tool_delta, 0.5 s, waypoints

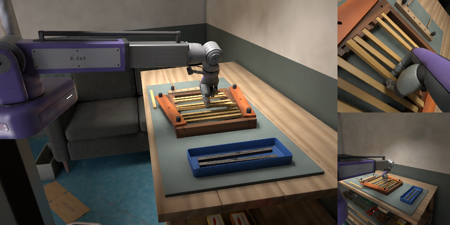R 126 452 1052, 6 96 -27, -10 27 96, 0, tips 17 39 121, 16 63 122, 7 32 69, -8 29 64, -17 31 57. Base. Camera 521, -3 41 91, 100 7 0

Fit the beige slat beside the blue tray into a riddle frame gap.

R501501501t501512495i501488497m500500500r500500498l501500501 B500500500
